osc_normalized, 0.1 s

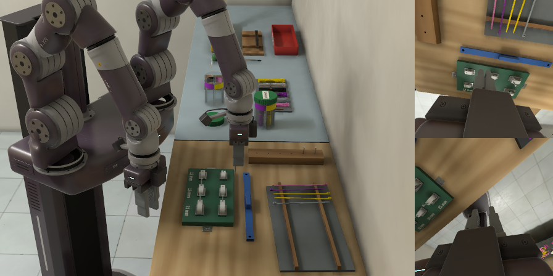R 306 -167 117, 0 0 -100, 0 -100 0, 24. L 364 149 98, 0 2 -100, 50 -87 -2, 5. Base. Camera 1016 -1020 920, -47 73 -49, 84 54 0

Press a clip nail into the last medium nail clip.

[0.000, 0.000, 0.000, 0.000, 0.000, 0.000, 0.48, -0.020, -0.060, -0.026, 0.000, 0.000, 0.000, 1.00, 0.000, 0.000, 0.000]
